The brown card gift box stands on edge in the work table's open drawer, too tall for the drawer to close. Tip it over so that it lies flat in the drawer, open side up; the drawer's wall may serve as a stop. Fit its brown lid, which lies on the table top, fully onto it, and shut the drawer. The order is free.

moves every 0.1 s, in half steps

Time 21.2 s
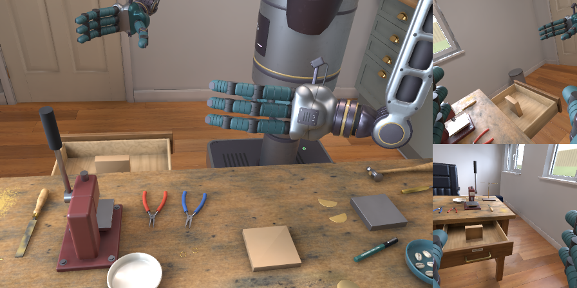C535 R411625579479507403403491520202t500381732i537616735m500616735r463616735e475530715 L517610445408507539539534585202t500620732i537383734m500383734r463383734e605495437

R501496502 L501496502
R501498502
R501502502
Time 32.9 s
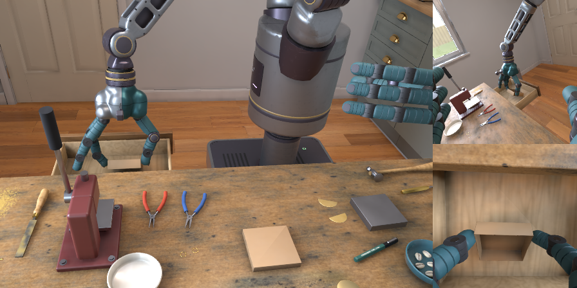C535 R437685474501597477402496482095t500435732i537633729m500558734r463633729e504536557 L582590429408507539539534585202t500620732i537383734m500383734r463383734e623498459

R503536463499498498500
R503536470499498498500
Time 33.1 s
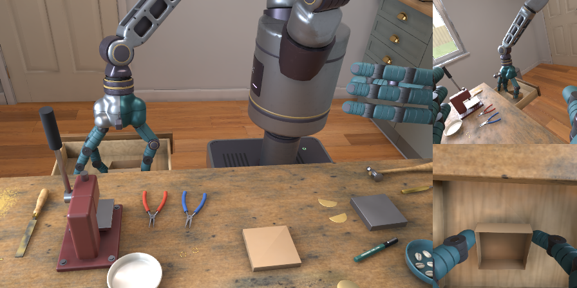C535 R438689470502597478402498482095t500435732i537633729m500558734r463633729e504544556 L582590429408508539539534585202t500620732i537383734m500383734r463383734e623498459

R502534480
R502526487496500498500
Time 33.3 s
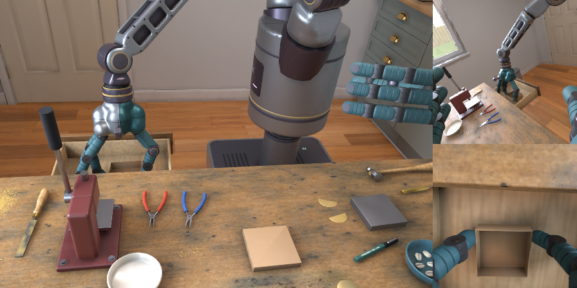C535 R438693467503598478402499481095t500435732i537633729m500558734r463633729e503550555 L582590429408508539539534585202t500620732i537383734m500383734r463383734e623498459

R500518493
R499508498497500499500
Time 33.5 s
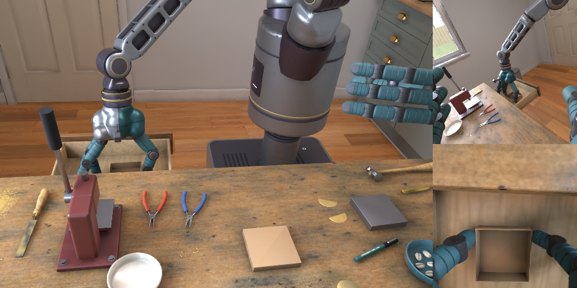C535 R438695466504597478402500481095t500435732i537633729m500558734r463633729e502554555 L582590429408507539539534585202t500620732i537383734m500383734r463383734e623498459

R503500501
hold
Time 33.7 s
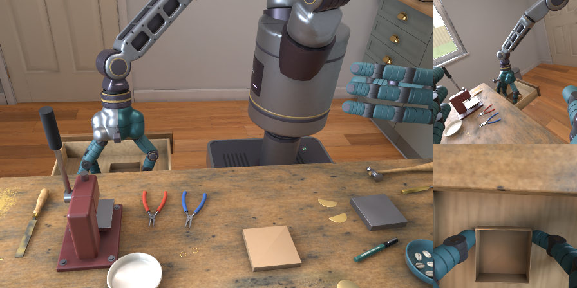C535 R438696466504597477402500481095t500435732i537633729m500558734r463633729e502554555 L582590430408507539539534585202t500620732i537383734m500383734r463383734e623499459

hold
hold
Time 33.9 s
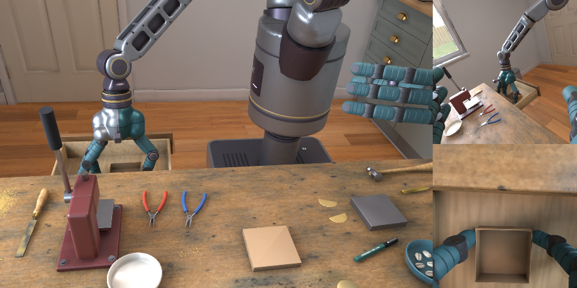C535 R438696466504597477402500481095t500435732i537633729m500558734r463633729e502554555 L582590429408507539539534585202t500620732i537383734m500383734r463383734e623499459

hold
R501498502e487516506
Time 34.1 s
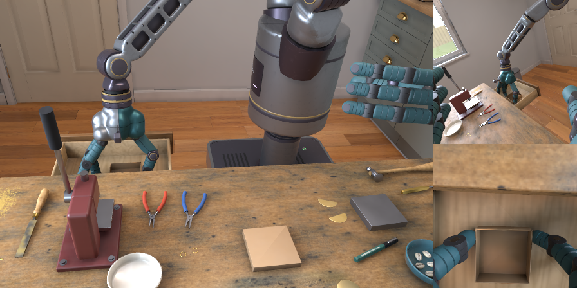C535 R438696466504597477402500481095t500435732i537633729m500558734r463633729e502554555 L582590429408507539539534585202t500620732i537383734m500383734r463383734e623499459

Re478514514
Re476508519
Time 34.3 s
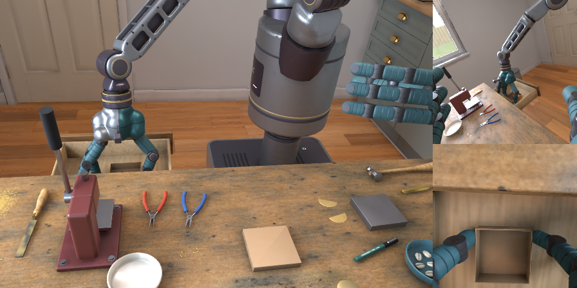C535 R438696466504597477402500481095t500435732i537633729m500558734r463633729e500554557 L582590430408507539539534585202t500620732i537383734m500383734r463383734e623499459

R500498504e474510518
Re474514518
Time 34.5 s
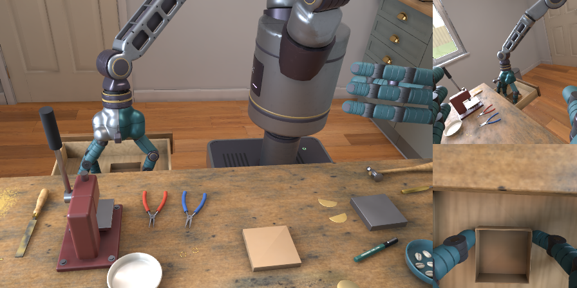C535 R438696466504597477402500481095t500435732i537633729m500558734r463633729e498553559 L582590429408507539539534585202t500620732i537383734m500383734r463383734e623499459

Re476514519
Rt500503500i500499500m500496500r500499500
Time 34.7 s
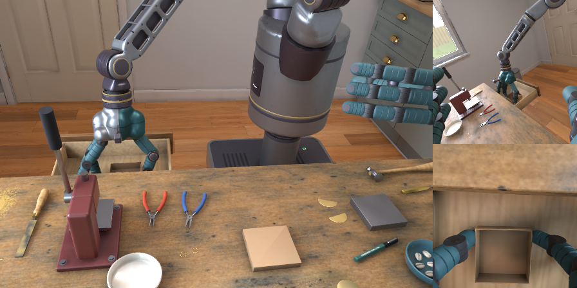C535 R438696466504597477402500481095t500435732i537633729m500558734r463633729e495553561 L582590429408507539539534585202t500620732i537383734m500383734r463383734e623499459

R501496502t500501500i500499500m500499500r500499500e488516507
Rt500499500i500501500m500501500r500501500e495514503
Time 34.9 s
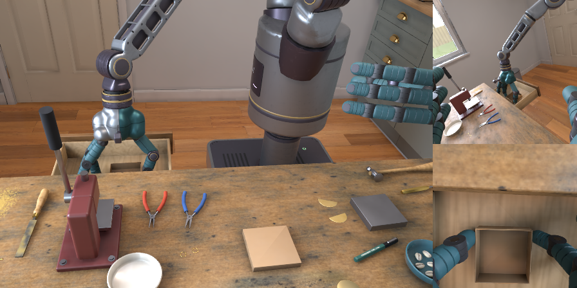C535 R438696466504597477402500481096t500434732i537632729m500559734r463632729e494553562 L582590429408507539539534585202t500620732i537383734m500383734r463383734e623499459

R499494503t500498500m500501500
R500492504t500497500m500502500
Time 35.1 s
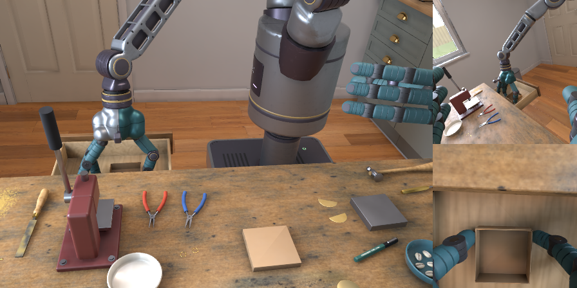C535 R438696466504597477402500481099t500433732i537634728m500560734r463634728e494553562 L582590429408507539539534585202t500620732i537383734m500383734r463383734e623499459

R500486504t500497500m500503500
R502478503t500493500i500510494m500509500r500510494
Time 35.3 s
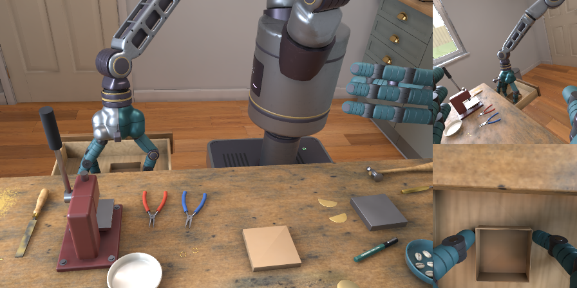C535 R438695466504597477402500481102t500431732i537634728m500562734r463634728e494552562 L582590429408507539539534585202t500620732i537383734m500383734r463383734e623499459

R500464504t500488500i500519488m500514500r500519488
R501446509497500499500t500484500i500520487m500517500r500520487
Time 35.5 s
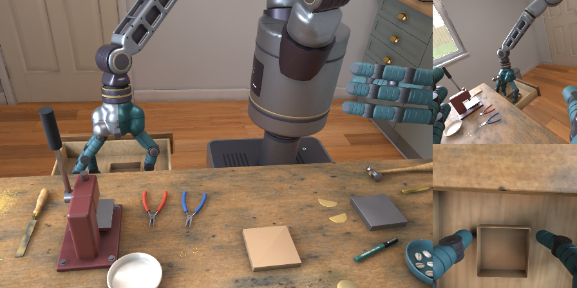C535 R438691467504597476402499481119t500424732i537647720m500571735r463647720e494549563 L582590429408507539539534585202t500620732i537383734m500383734r463383734e623499459

R499424514496502498500i500517487m500514500r500517487
R501406518495502499500t500494500i500512490r500512490
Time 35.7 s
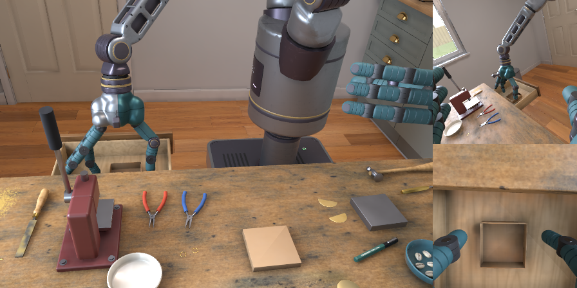C535 R437683468504597474402499482136t500416732i537656714m500580735r463656714e493542565 L582590429408507539539534585202t500620732i537383734m500383734r463383734e623499459

R509394515493502497500
R524392509493502497500
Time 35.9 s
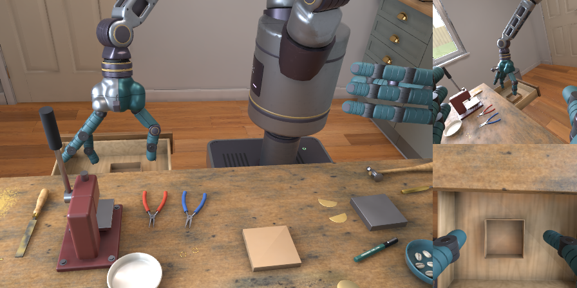C535 R439672469503596471401498483138t500416732i537659712m500582735r463659712e493531569 L582590430408507539539534585202t500620732i537383734m500383734r463383734e623499459

R540398497495502496500i500506494r500506494
R560412487495500496500i500506494r500506494
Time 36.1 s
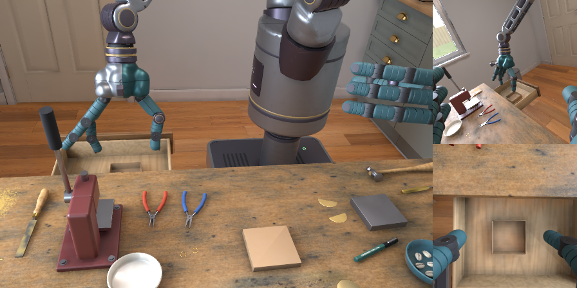C535 R443662468504595469401498484137t500416732i537659711m500582735r463659711e495521572 L583590430408507539539534585202t500620732i537383734m500383734r463383734e624499459

R579432473495500496500i500506494r500506494
R591452465495500496500i500504496r500504496
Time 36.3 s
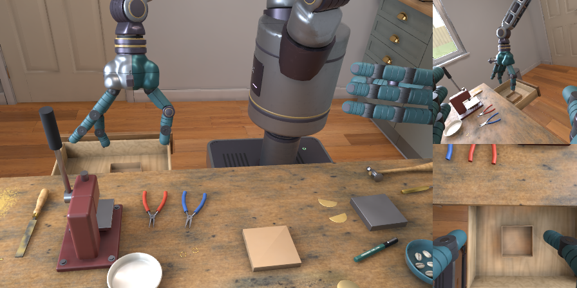C535 R451656465504594466401499484138t500416732i537659711m500582735r463659711e499513573 L582590430408507539539534585202t500620732i537383734m500383734r463383734e623499459

R600472456495502496500
R598484454495502499500i500504496r500504496
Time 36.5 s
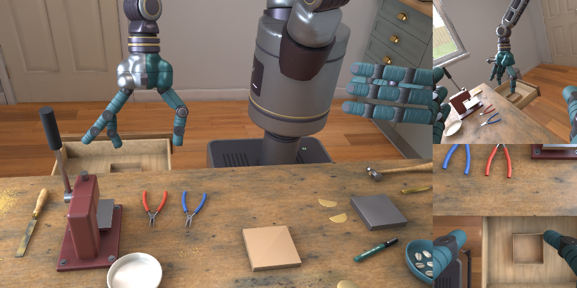C535 R462654460504593464401499486138t500416732i537658713m500582735r463657713e503509572 L582590429408507539539534585202t500620732i537383734m500383734r463383734e623499459

R599492451495500499500i500504496r500504496
R598494450493500497500i500504496r500504496
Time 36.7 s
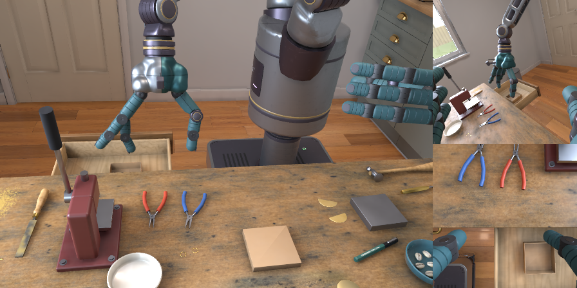C535 R471654455504593463401499486138t500416732i537656714m500582735r463656714e508507569 L582590429408507539539534585202t500620732i537383734m500383734r463383734e623499459

R596494446493500497500i500504496r500504496
R594494443495500499500i500504496r500504496
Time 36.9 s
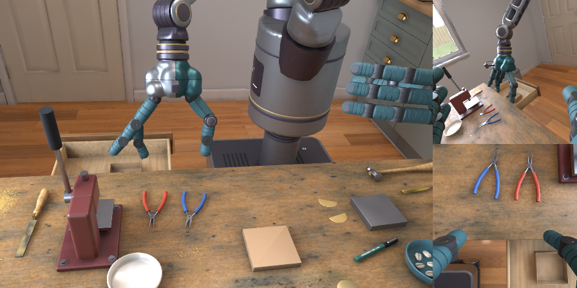C535 R481654449505592461401499486138t500416732i537655715m500582735r463654715e512506566 L582590429408507539539534585202t500620732i537383734m500383734r463383734e623499459

R591492438495500499500i500504497r500504497
R587494435493502497500i500505496r500505496
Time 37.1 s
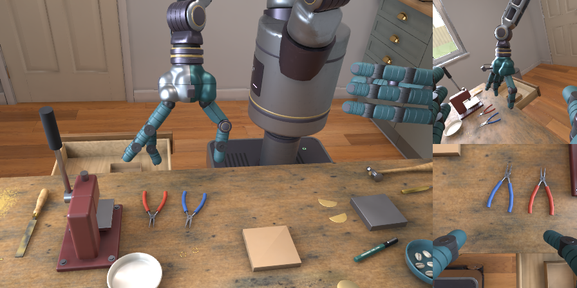C535 R490653442505591459401499487138t500416732i537655715m500582735r463655715e518506562 L582590429408507539539534585202t500620732i537383734m500383734r463383734e623499459

R583494433492502498500i500507494r500507494
R581494430493500500500i500506494r500506494
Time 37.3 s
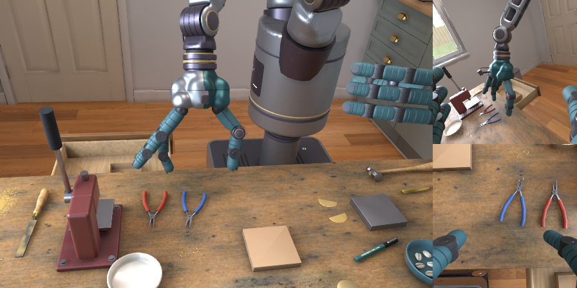C535 R499653434505590457401500488138t500416732i537657713m500582735r463657713e523507559 L582590429408507539539534585202t500620732i537383734m500383734r463383734e623498459

R578492424493500500500i500506494r500506494
R576494421493502500500i500506494r500506494
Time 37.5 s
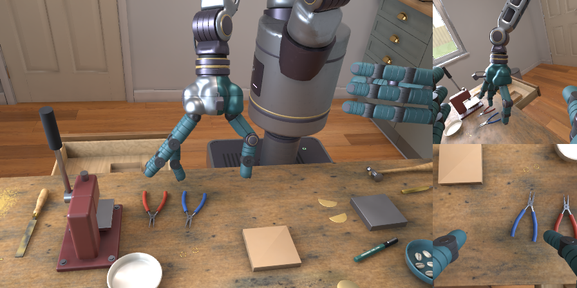C535 R507653426505590456401500488138t500416732i537656714m500582735r463656714e528510554 L582590429408507539539534585202t500620732i537383734m500383734r463383734e623498459

R569494418490502499500i500504497r500508493
R568494416490502499500
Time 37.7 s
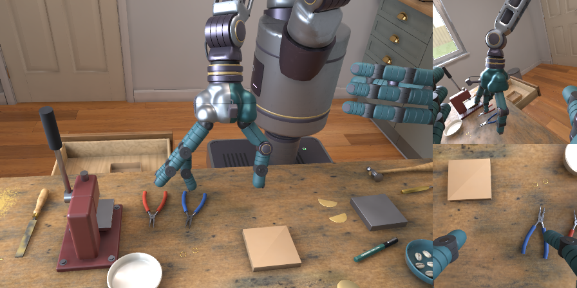C535 R514653417505589454401500489138t500416732i537657713m500582735r463659712e534513550 L582590429408507539539534585202t500620732i537383734m500383734r463383734e623498459

R566494416491502501500i500505496r500504496
R567492415491502501500i500506494r500505495
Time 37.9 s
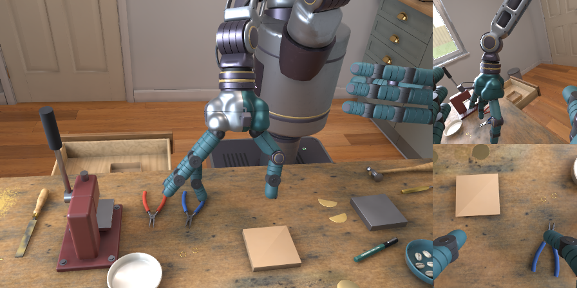C535 R520652408505588453401500490138t500416732i537660711m500582735r463658712e539518545 L582590429408507539539534585202t500620732i537383734m500383734r463383734e623498459

R567492415490500499500i500505495r500506494
R565498418490500499500r500506494
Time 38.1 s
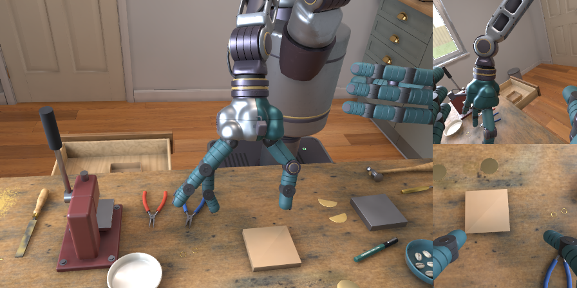C535 R527652399506587451401501490138t500416732i537663708m500582735r463659711e544524541 L582590429408507539539534585202t500620732i537383734m500383734r463383734e623498459

R560508429491502501500r500506494
R552516443r500506494
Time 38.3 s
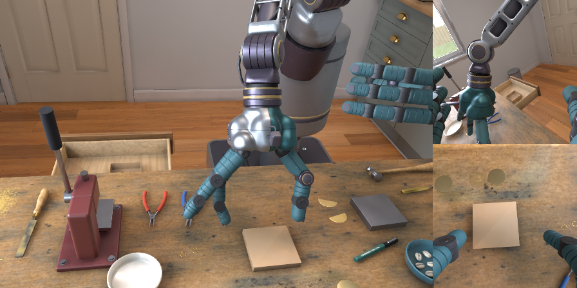C535 R533654392505586450400501490138t500416732i537664707m500582735r463658712e549532537 L582590429408508539539534585202t500620732i537383734m500383734r463383734e623498459

R537520461r500506494
R523516479
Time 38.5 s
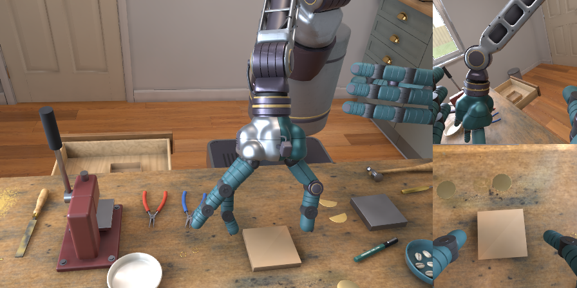C535 R537656388505586450400500491138t500416732i537664707m500582735r463658712e553538535 L582590429408507539539534585202t500620732i537383734m500383734r463383734e623498459

R510508494
Rr500507494
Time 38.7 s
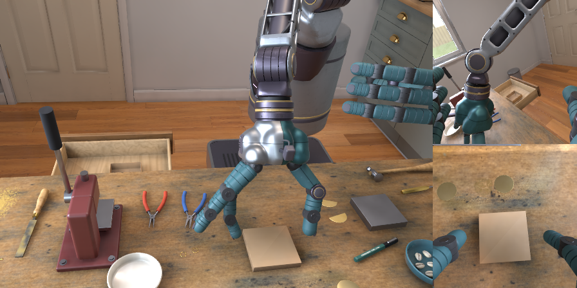C535 R538657387505586449400500491138t500416732i537664707m500582735r463657713e554540534 L582590429408507539539534585202t500620732i537383734m500383734r463383734e623498459

R498494504r500507494
R498494504497500499500
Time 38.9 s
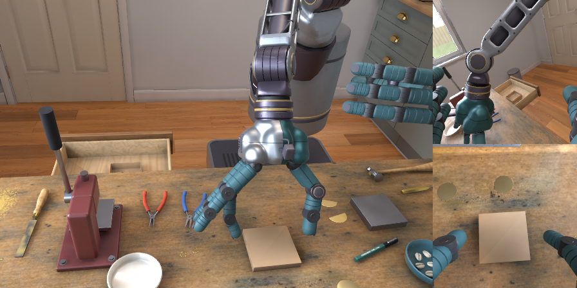C535 R538657387505585448400500491138t500416732i537664707m500582735r463663708e553539535 L583590430408507539539534585202t500620732i537383734m500383734r463383734e623498459

R499496503
Rr500501499
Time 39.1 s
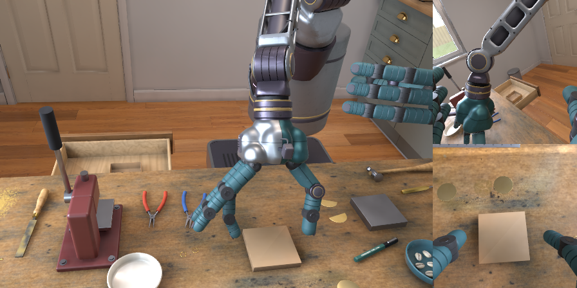C535 R537657387505585448400500491138t500416732i537664707m500582735r463664707e553539535 L582590429408507539539534585202t500620732i537383734m500383734r463383734e623498459

hold
hold
Re489518497
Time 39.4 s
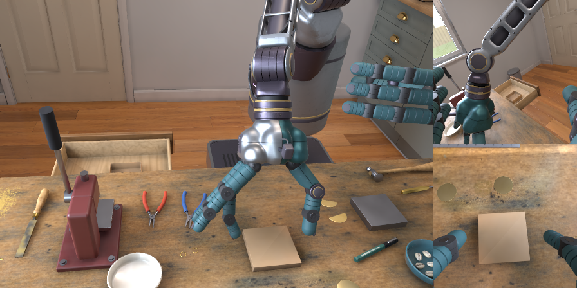C535 R537657387505585448400500491138t500416732i537664707m500582735r463663708e553539535 L582590429408507539539534585202t500620732i537383734m500383734r463383734e623498459

Rr500502498
R501504502t500505500m500495500e487524498
